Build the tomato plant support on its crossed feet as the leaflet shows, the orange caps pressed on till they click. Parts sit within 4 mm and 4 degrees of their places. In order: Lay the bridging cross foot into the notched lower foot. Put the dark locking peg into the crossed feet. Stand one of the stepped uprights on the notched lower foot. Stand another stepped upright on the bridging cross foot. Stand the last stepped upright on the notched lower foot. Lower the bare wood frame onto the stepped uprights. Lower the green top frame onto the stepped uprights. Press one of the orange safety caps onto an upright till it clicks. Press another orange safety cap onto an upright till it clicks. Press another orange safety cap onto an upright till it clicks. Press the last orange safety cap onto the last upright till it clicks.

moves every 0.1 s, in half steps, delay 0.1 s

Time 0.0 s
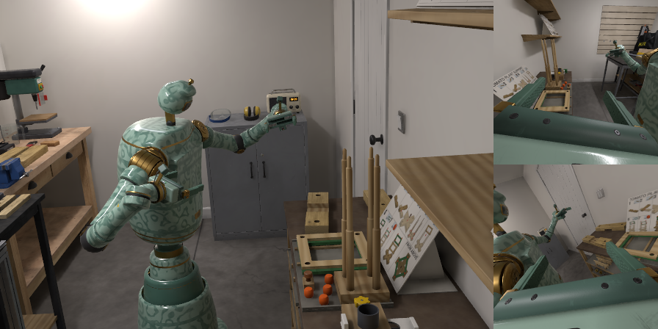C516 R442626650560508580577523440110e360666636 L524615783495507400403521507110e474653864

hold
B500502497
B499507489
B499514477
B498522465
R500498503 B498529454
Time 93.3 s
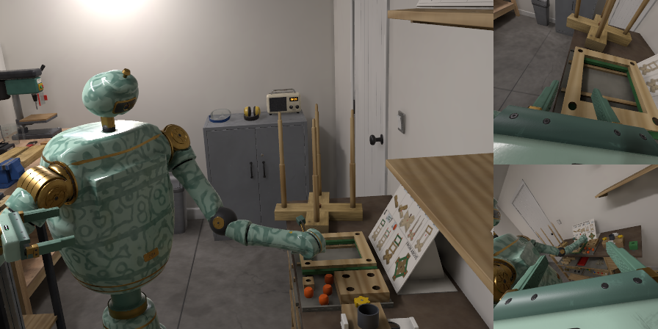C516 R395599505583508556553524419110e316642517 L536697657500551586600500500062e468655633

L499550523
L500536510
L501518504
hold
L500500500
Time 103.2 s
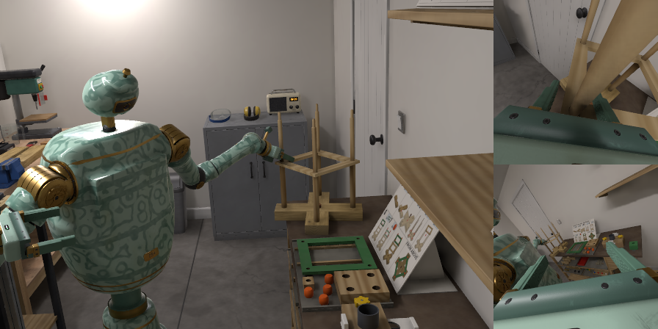C516 R395598505583508556553524419110e316642517 L531652788571549551559498419062e434646722

L443476460e441512491
L441486447e442522478
L451494429498502501500e447526472
L473500413498502504500e464526472
L498506400498504504500e487526472
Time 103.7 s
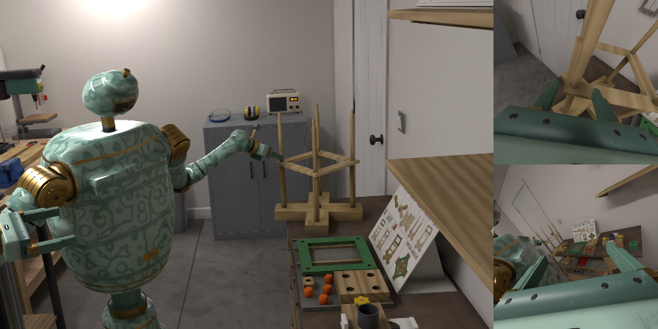C516 R395598505583508556553523419110e316642517 L518646776571550550559498419062e420649719

L517510391496506505500e506526474
L527512388496506505500e517524475
L530514389496506505500e525522477
L532514388496506505500e532522476
L533516389496506505500e536522474
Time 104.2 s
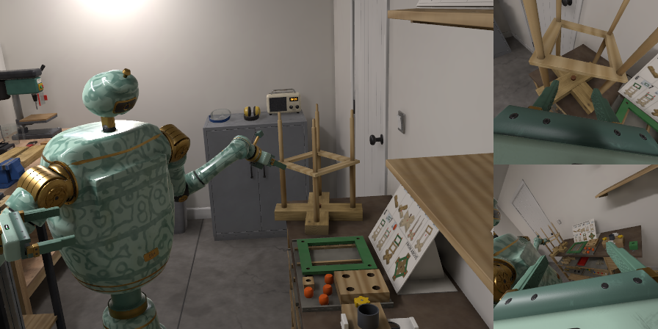C516 R395598505583508556553523419110e316642517 L522649748570554547556499417062e421656712

L534516391495508504500e540522473
L534518391495508504500e542522469
L531520390496508505500e544522465
L530522392498508504500e539520462
L528526393498510501500e532520459
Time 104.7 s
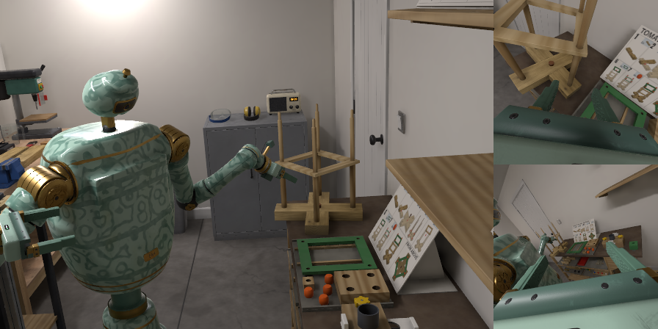C516 R395598505583508556553524419110e316642517 L530654719571558541551499414062e431662704

L525534395498510501500
L520540396500512500500
L514548398500516497500
L507556401499518496500
L501560403500520497500
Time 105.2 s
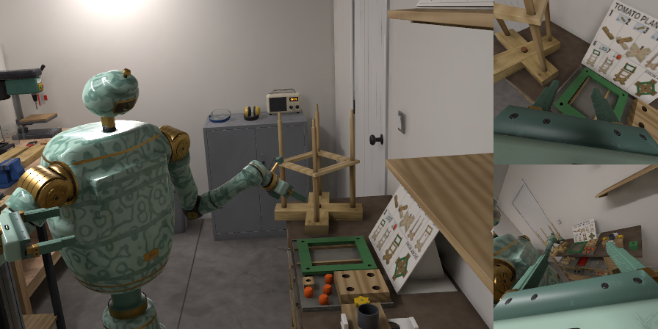C516 R395598505583508556553524419110e316642517 L536663691574558534542499409062e436666695

L498562402500524497500
L498562402499526498500e487504492
L498562402500528500500
L496564404500528500500
L494564408498528501500
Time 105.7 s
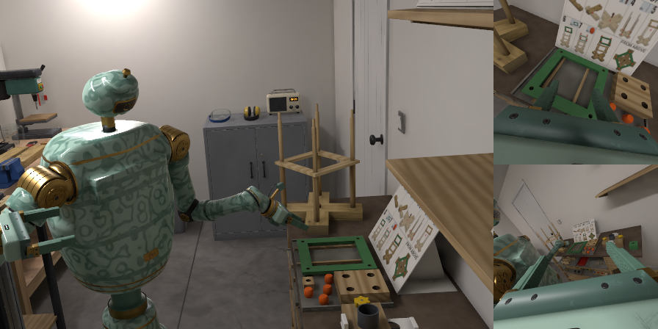C516 R395598505583508556553524419110e316642517 L536680665581556518522500402062e432668692

L495556422498526501500
L497542445498520501500
L498528470498512501500
L499512488500506500500
hold
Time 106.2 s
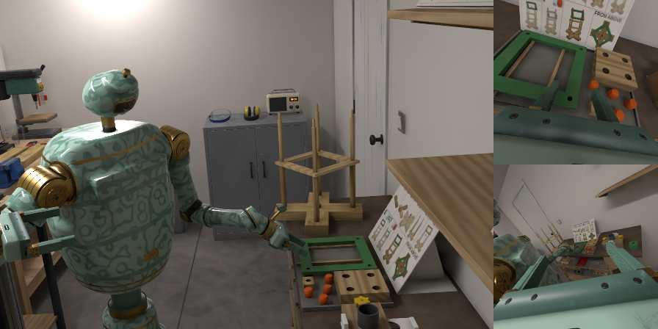C516 R395598505583508556553524419110e316642517 L535693647582557502503499400062e434668691

hold
hold
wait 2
L500500503
hold
hold
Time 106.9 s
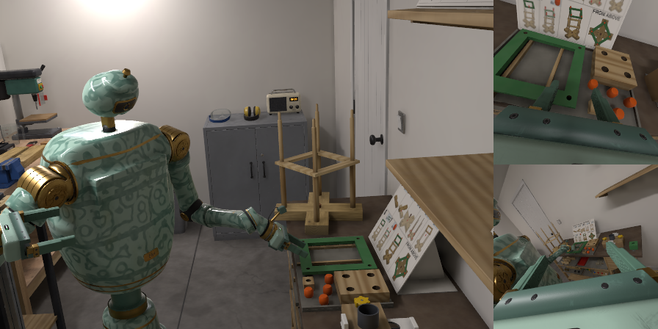C516 R395598505583508556553524419110e316642517 L535693647582557502502499400062e434667692

hold
L513518501500502500500
L526536501
L537550500501504502500e527500493
L540554500
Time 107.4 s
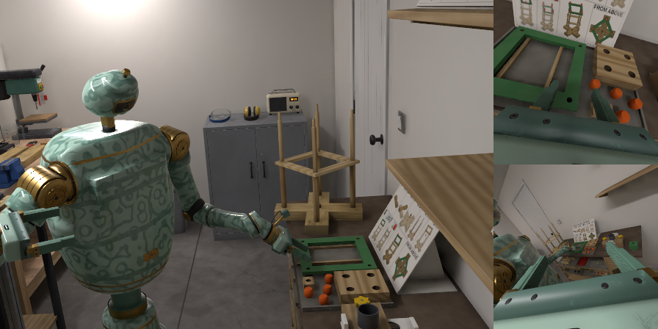C516 R395598505583508556553524419110e316642517 L540700647582557501501500400062e438667691

L533552501501504502500
L526546501
L516538501
L504528499
L499514498
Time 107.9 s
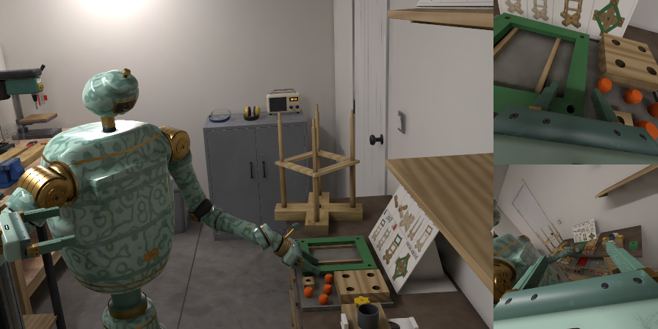C516 R395598505583508556553524419110e316642517 L546711647582558500499500400062e443667689

hold
hold
L500502500498500501460
L500500500498500501460
L500500500500500500460
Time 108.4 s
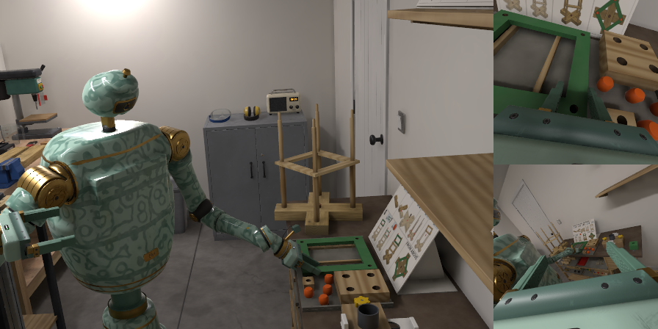C516 R395598505583508556553524419110e316642517 L546712647582558499499500400037e443667689

L500500500500500500490
L500496500500500500490
L501474502500500500490
L502446503
L505416506
L507398510e508488521
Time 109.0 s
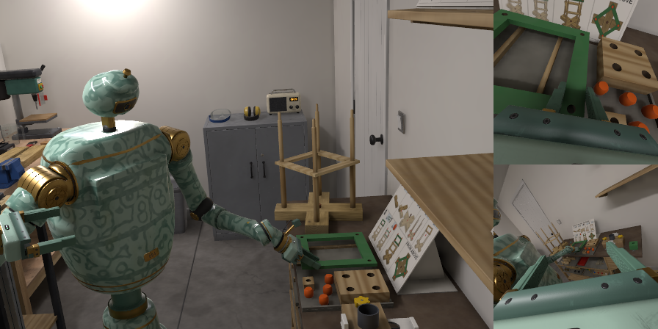C516 R395598505583508556553524419110e316642517 L546705647581559499499499400037e444667691

L512388516500502497500e517486523
L514386519500504497500e524484522
L514386519503504498500
L515386521
L517384520
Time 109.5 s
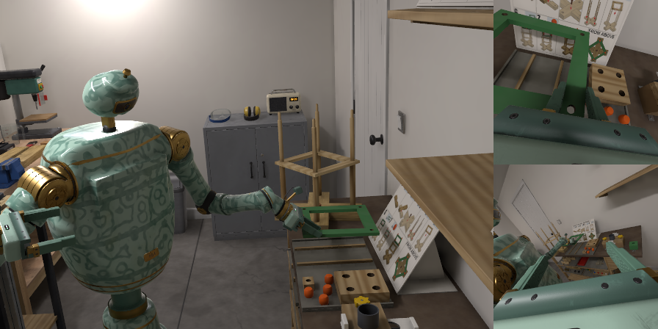C516 R395598505583508556553524419110e316642517 L549673652581559497497499400037e451662697

L517386520502502496500
L517386523e548476502
L517386523e554476495
L515386521e560470491
L515386521e563464491
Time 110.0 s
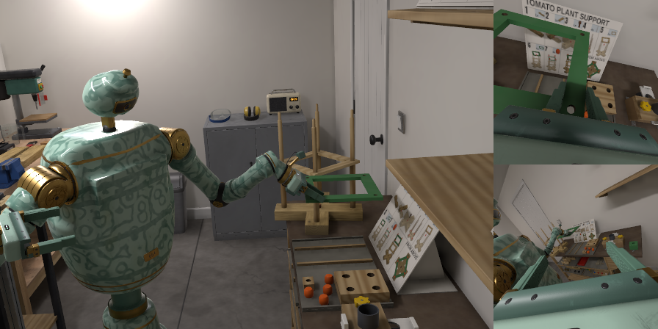C516 R395598505583508556553524419110e316642517 L553647657581559496496499400037e461657697

L514386522503498498500
L514388522502496499500
L514388522502494496500
L512386523502494496500e564436493
L512386526502490496500e561430492
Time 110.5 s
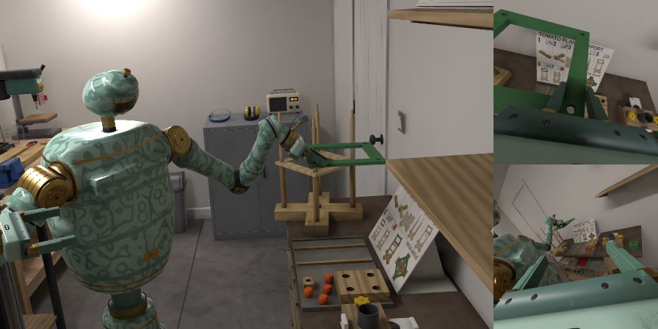C516 R395598505583508556553524419110e316642517 L557617662581559499500499400037e479644695

L512388531502486496500e555422497
L511392542504482495500e541408522
L507400557504478495500e520392557
L503424582502470496500e491394583
L501450603502466496500e472420580
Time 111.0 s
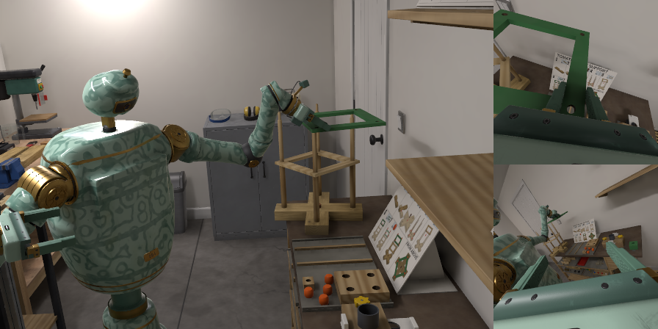C516 R395599505583508556553524419110e316642517 L559589677580558516520499402037e491615704

L498476613503464498500e464460563
L495496615502464499500e471490538
L491508613503464500500e476510525
L491512606504464502500e483514515
L492510580504472502500e490512507
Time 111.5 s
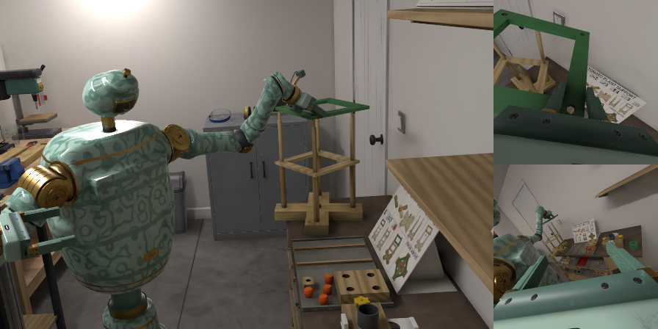C516 R395599505583508556553524419110e316642517 L558587703572557538548499412037e485610714

L493508552501480502500e496512501
L494504526
L497500510503496500500
hold
L498498501
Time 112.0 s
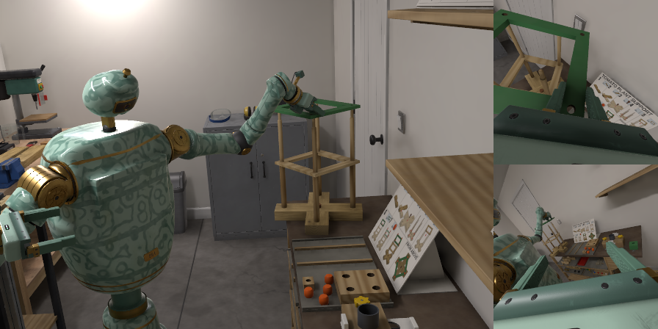C516 R395598505583508556553524419110e316642517 L557589713566558547558500419037e483612715

L498498501
L498498501504500499500
hold
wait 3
L499498498
hold
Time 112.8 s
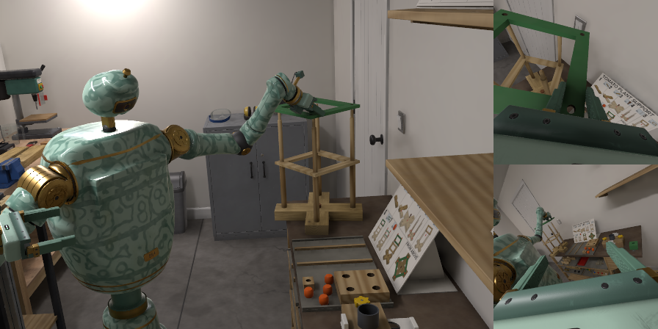C516 R395598505583508556553524419110e316642517 L557589714566558548558500419037e483613715

L497498500
hold
hold
hold
L503500525
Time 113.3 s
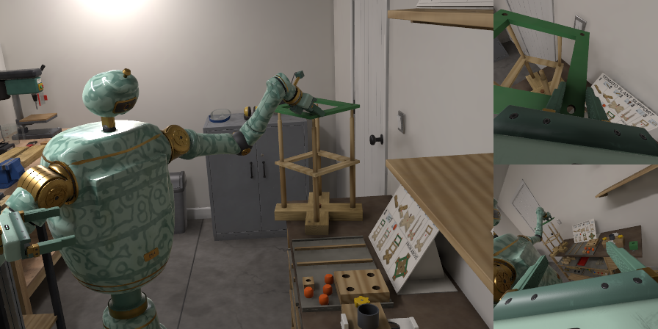C516 R395598505583508556553524419110e316642517 L557589713566558548558500419037e483613715

L507504554
L512508581
L515508595502498499500
L516508600
L514510594
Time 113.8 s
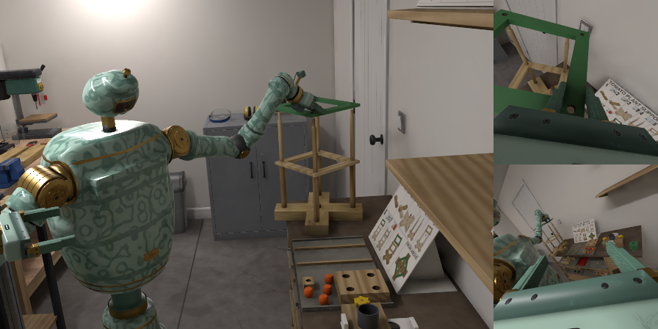C516 R395598505583508556553524419110e316642517 L561591731567558547557500418037e481616716

L509518570
L505524544
L501526519
L499522506
L497518500
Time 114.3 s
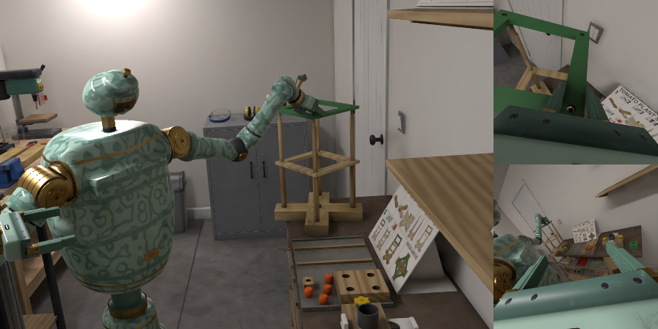C516 R395598505583508556553524419110e316642517 L563597744567557548558500419037e478621716

L497512500
L499508498
hold
hold
hold
L497510500
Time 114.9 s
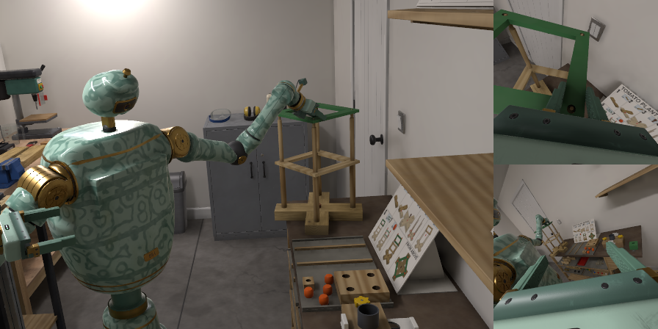C516 R395598505583508556553524419110e316642517 L563599744567557548558500419037e478623716

L497522500
L500528500
L500526500500500500525
L498514501
L497504500500500500500
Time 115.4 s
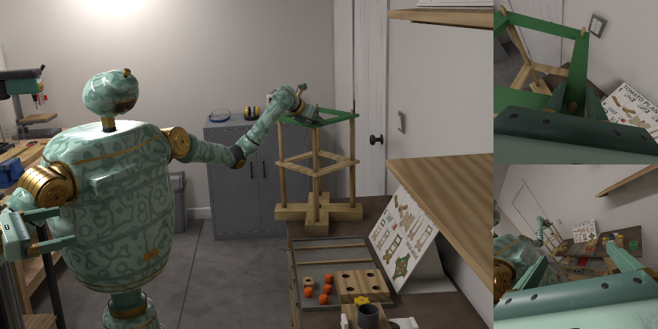C516 R395598505583508556553524419110e316642517 L563605744567557547558499419039e476627715

hold
L499500498
L487486489
L472470478
L453470470e510514483
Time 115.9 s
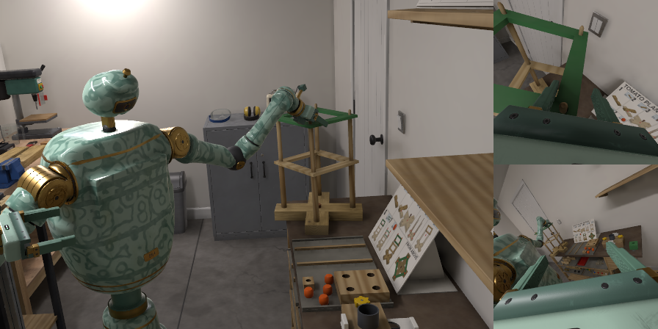C516 R395598505583508556553524419110e316642517 L562604743567557547558500419062e476627715

L442482458500500500484
L443494445500502500500
L449504433500506500500
L465520419498512501500
L483536406498516501500
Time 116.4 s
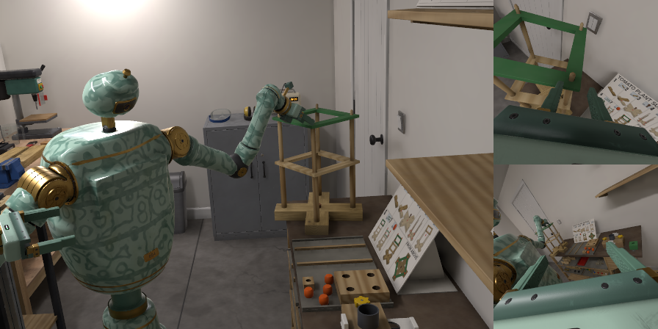C516 R395598505583508556553523419110e316642517 L547601728569556545555499417046e478637706

L496546399498520501500
L500548398498522501500
L501548400498522501500
L503550399498522501500
L506550399498522501500e482532476
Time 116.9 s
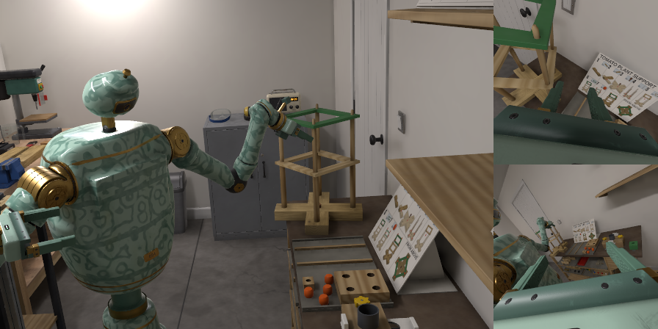C516 R395598505583508556553524419110e316642517 L546611705575557534541499409046e475646699

L507550398498522501500e482528479
L507550398500524500500e481524484
L507550401500524500500
L505550402498522501500
L507550401498522501500
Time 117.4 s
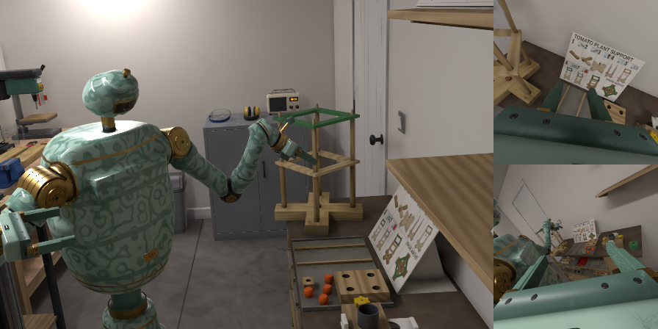C516 R395599505583508556553524419110e316642517 L548625678580557518522500403046e471652694

L506550399500524500500e491512487
L504550400500524500500e492512486
L501550400500524500500e493510488
L498550402500524500500e495510489
L492552402497526500500e493510490
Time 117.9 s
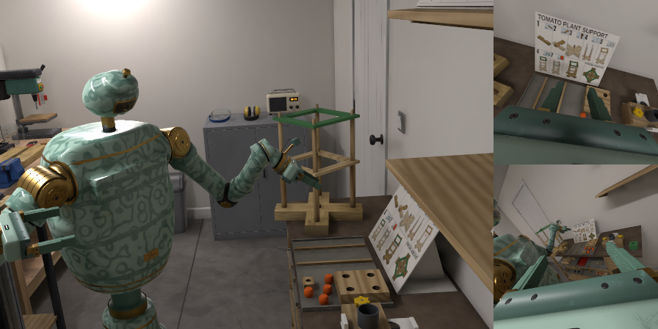C516 R395598505583508556553524419110e316642517 L549638652582558502502500400046e469656691

L488554402497528500500e491510491
L482554404499528498500e490510493
L476554406499530498500e490510493
L471554410499530498500e488508494
L470552418500528500500e491508494
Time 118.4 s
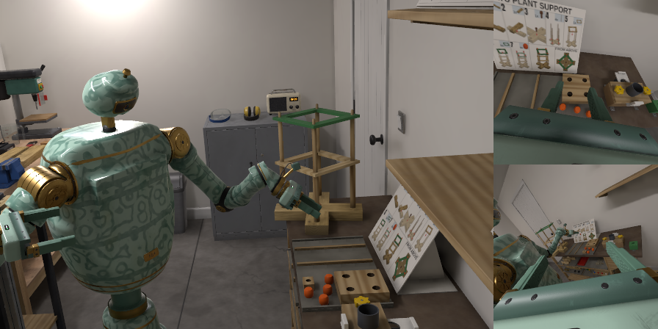C516 R395599505583508556553524419110e316642517 L545654624580557480476499403046e466659687

L474540437500522500500
L482528459499516498500
L490514480
hold
hold
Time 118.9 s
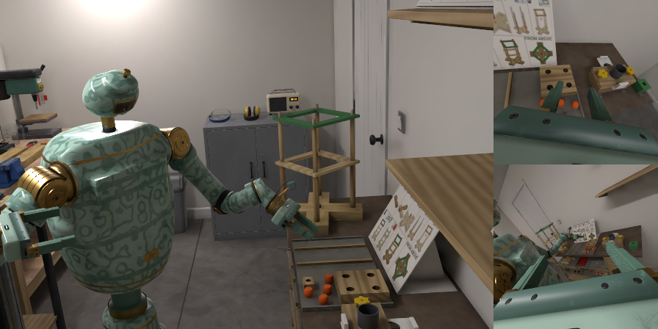C516 R395598505583508556553524419110e316642517 L540662612577556469462500407046e465660687

hold
hold
hold
L503500500
hold
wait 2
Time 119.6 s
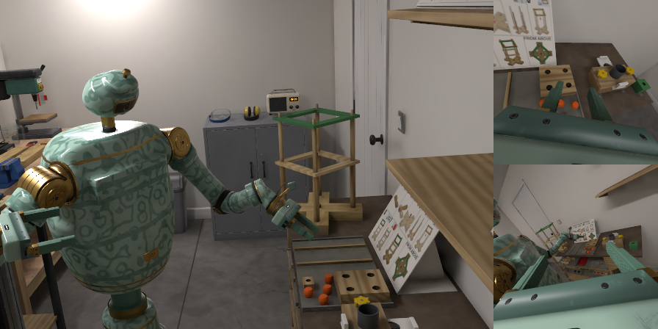C516 R395598505583508556553524419110e316642517 L540662612577556468462500407046e465660687

B501502504
B504506515
L501500502 B507512531
B511518546
B514524558
B516528567
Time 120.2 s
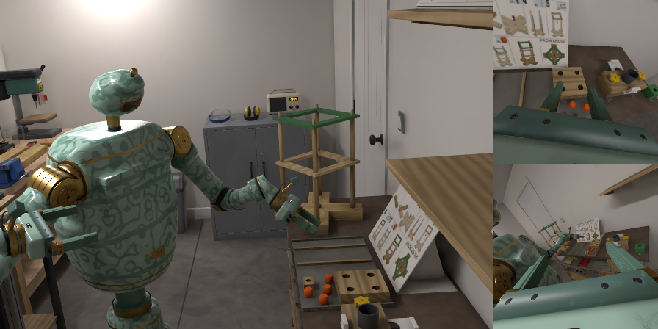C516 R409599508578508562559524423110e330642514 L545662626579556475470500405046e464660695

B516529571
B516529571
B515527567
B513524559
B511519546
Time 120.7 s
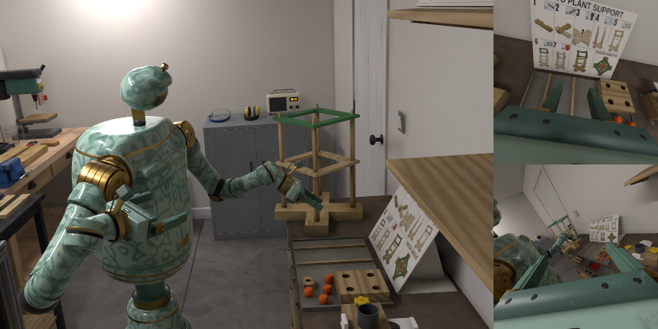C516 R454598529558508581578524442110e379642513 L553662680583556497497499400046e455660726

B508513531
B504506515
hold
L496496498500500500500
hold
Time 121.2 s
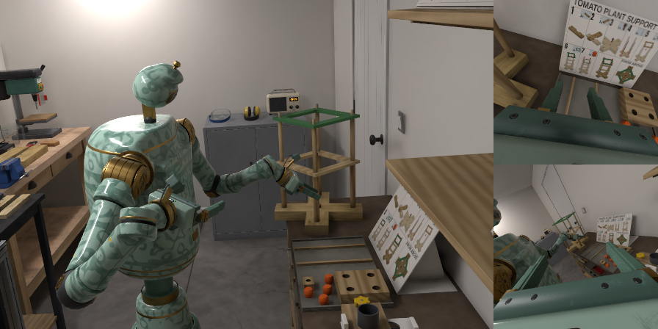C516 R465598537551508586582524448110e389642514 L552662695583556503504499400046e453660731

hold
L498516477500506500500
L495532449500514497500
L493546426499520496500
L492554412499522496500
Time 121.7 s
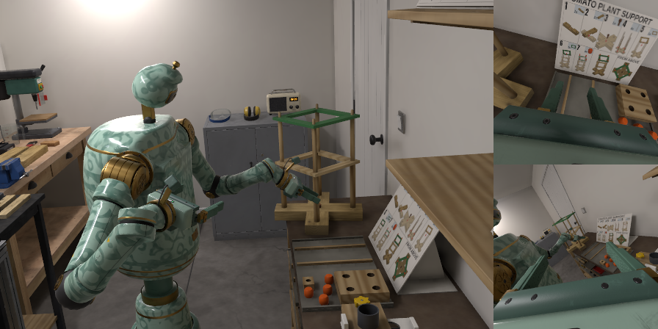C516 R465598537551508585582524448110e389642514 L552665690583556499500500400046e452660731

L493560406500524497500e496516471
L492560404500528497500e499514471
L490560405499528496500e501512474
L490560405498528497500e507510475
L490562405498528497500e513508473
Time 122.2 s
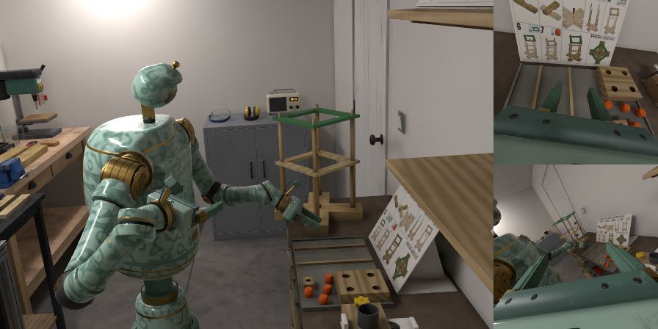C516 R465599537551508585582524448110e389642514 L550683663582553479475500403046e452664722

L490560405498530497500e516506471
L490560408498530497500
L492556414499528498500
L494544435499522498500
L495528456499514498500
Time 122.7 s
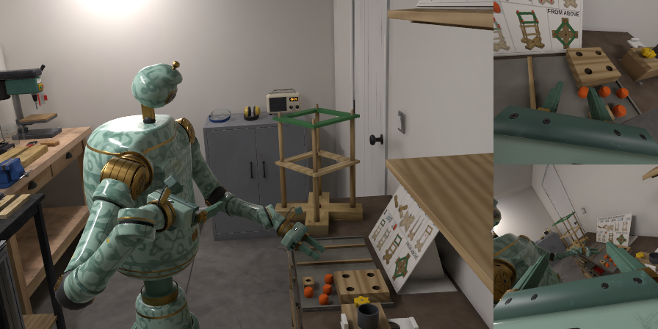C516 R465598537551508585582524448110e389642514 L548699640576551459452500412046e457665714

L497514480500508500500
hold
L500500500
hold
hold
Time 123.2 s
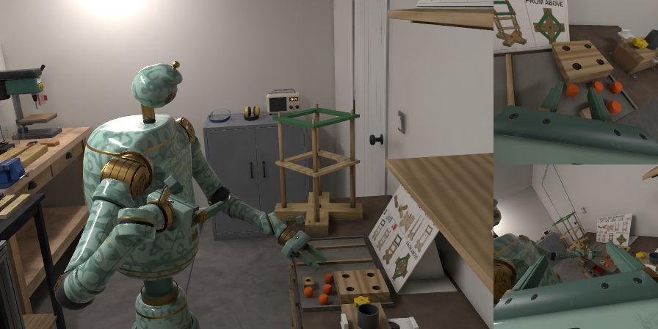C516 R465598537551508585582524448110e389642514 L548701635574550455448500415046e459665713

hold
hold
L512516496
L526534491
L529544489499500498500
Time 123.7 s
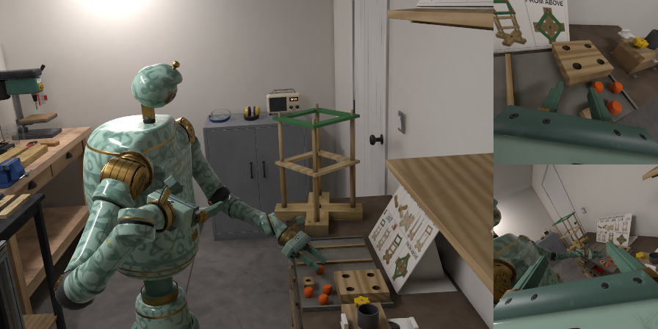C516 R465598537551508585582524448110e389642514 L548703635574550455448500415046e459665712

L523546491
L512540493
L505528496
L503514500
L500504500
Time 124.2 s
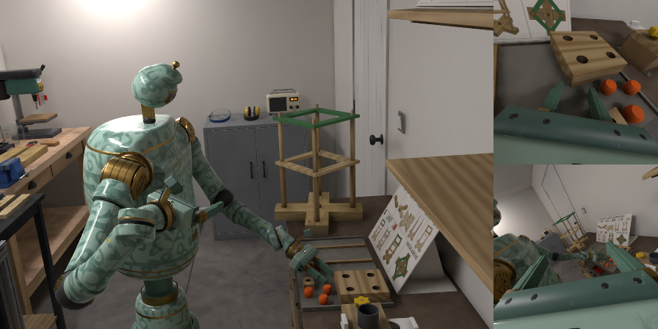C516 R465598537551508585582524448110e389642514 L554713633574549455448500415046e462666705

hold
L498500501500500500460
L498500501500500500460
L500500500500500500471
hold
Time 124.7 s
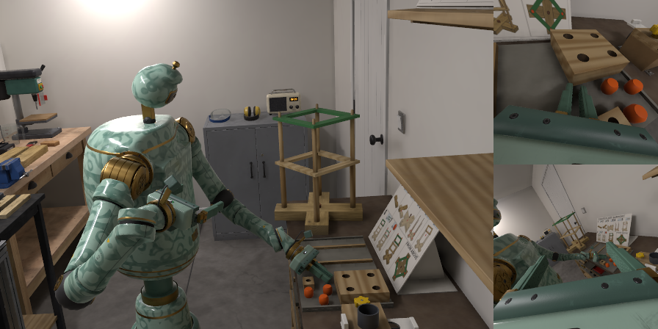C516 R465598537551508585582524448110e389642514 L554714633574550455448500415002e462666705

L500494500
L500470503
L500444507e503494525
L505420524500498500500
L509408543500494500500
